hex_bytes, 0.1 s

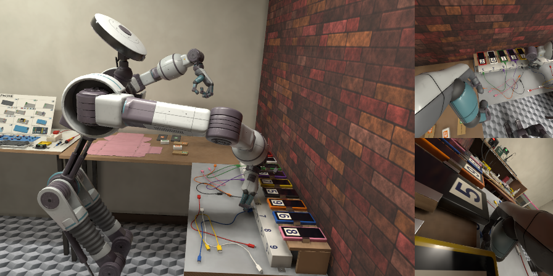R 211 689 1260, -18 98 -8, -29 -13 -95, 0, tips 22 51 132, 27 66 137, 9 54 88. L -27 288 1849, -33 81 -49, -90 -42 -8, 9, tips 24 -37 133, 26 -80 135, 9 -54 93. Base. Camera 707, 2 28 96, 100 -6 0

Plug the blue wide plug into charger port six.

7CA8108177FE7E6817FFF8068117FF8097F27FF800800800800800800800800800EC8800800800800800800800800800800800800
